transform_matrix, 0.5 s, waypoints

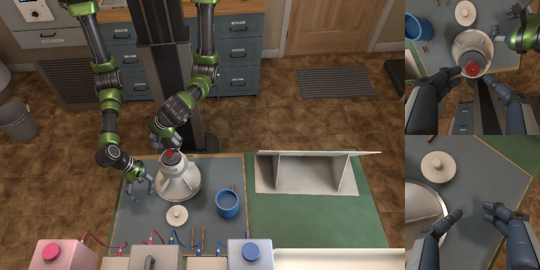R 563 -96 889, 46 11 -88, 54 -82 18, 36, tips 0 -27 145, 12 26 147, -12 26 147. L 463 35 1076, 0 0 -100, -28 -96 0, 39, tips 0 29 146, 12 -28 146, -12 -28 147. Base. Camera 1101 234 1983, -60 -6 -80, 2 100 -9
right matrix: 0.705 0.544 0.456 0.563 0.560 -0.821 0.113 -0.096 0.435 0.176 -0.883 0.889; gripper: 0.036; thumb: 0.000 -0.027 0.145; index: 0.012 0.026 0.147; middle: -0.012 0.026 0.147
left matrix: 0.961 -0.275 -0.001 0.463 -0.275 -0.961 0.003 0.035 -0.001 -0.003 -1.000 1.076; gripper: 0.039; thumb: 0.000 0.029 0.146; index: 0.012 -0.028 0.146; middle: -0.012 -0.028 0.147
base: 0.000 0.000 0.000

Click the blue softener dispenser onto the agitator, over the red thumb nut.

right matrix: 0.705 0.544 0.456 0.563 0.560 -0.821 0.112 -0.096 0.435 0.176 -0.883 0.890; thumb: 0.000 -0.027 0.146
left matrix: 0.964 -0.248 0.093 0.475 -0.244 -0.969 -0.048 0.052 0.102 0.023 -0.995 1.077; gripper: 0.052; thumb: 0.000 0.038 0.146; index: 0.012 -0.037 0.146; middle: -0.012 -0.037 0.147
